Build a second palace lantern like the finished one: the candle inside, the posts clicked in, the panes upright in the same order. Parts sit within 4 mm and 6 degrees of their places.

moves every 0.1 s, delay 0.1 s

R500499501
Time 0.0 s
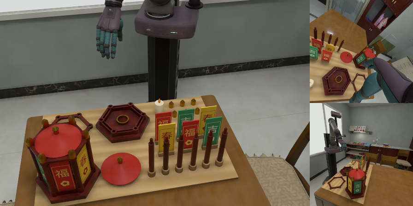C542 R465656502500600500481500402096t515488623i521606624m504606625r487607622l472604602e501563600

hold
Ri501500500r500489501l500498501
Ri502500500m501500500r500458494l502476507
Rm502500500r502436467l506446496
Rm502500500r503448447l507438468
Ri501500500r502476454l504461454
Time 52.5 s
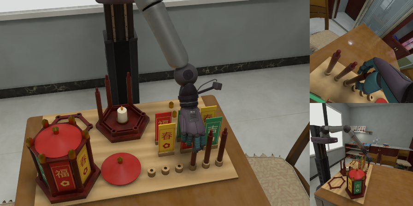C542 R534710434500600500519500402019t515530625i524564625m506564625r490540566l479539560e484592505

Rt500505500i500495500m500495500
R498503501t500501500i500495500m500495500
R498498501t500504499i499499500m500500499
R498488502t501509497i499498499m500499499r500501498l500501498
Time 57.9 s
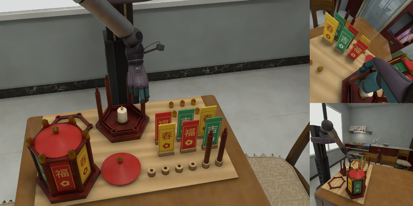C542 R488710494500600500519500402012t514533624i524559625m506561625r490543556l478542551e423591510

R499521501t501505499l501499502e501522499
R499520502t501506499i500499500m500498500r500499502
R498518502
R498512502l500500501
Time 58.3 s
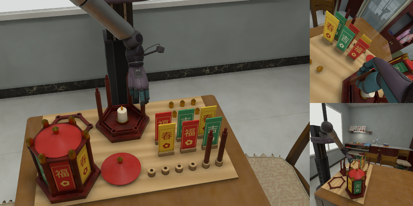C542 R488712494500600498520498402012t515532625i523558625m506560625r490542558l479541553e423594510

R498505502m500499499r500500501
R499498502
R499493501
R499492501r500500501l500499501
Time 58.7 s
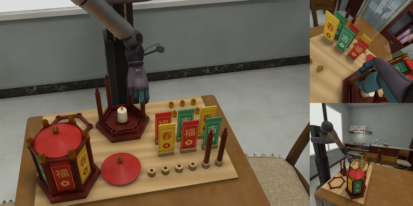C542 R488711494500600500520500402013t515533625i524559625m506561625r490542559l478541554e423593510

Rt500505498
hold
hold
hold
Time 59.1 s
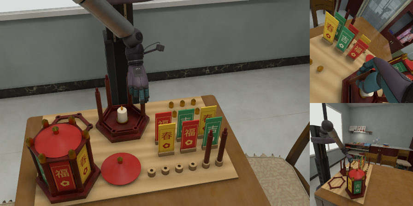C542 R488710494500600500519500402012t515533624i524559625m506562625r490542560l478540555e423592510

hold
R499487501t500504499e498488502
R499474501t500501500i500499500m500499500e498475504
R500455501t500499500i500501500m500501500e499457508
R500442501t500497500i500503500m500504500e500441513
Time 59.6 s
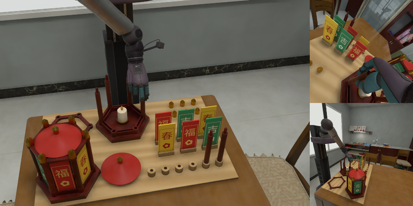C542 R488706494500600500519500402014t515532624i524560626m506562625r490542560l478540555e423589511

R501434500t500495500i500505500m500506500e502432519
R503433498t500486500i500514500m500512500r500500502l500500502e506429523
R513444488t500489500l501499503e517440518
R526460475r500500503l501499504e529457507
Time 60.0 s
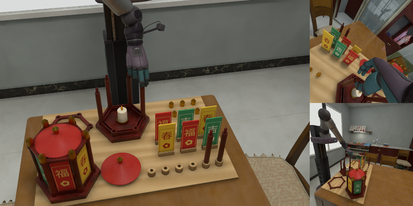C542 R488685494500600499519499402031t515523625i524569626m506570625r490542561l478540556e423569516

R539480463e538481492
R546495455r500500502e543499483
R549505453r500500502l500500501e544512478
R550509452e544518478
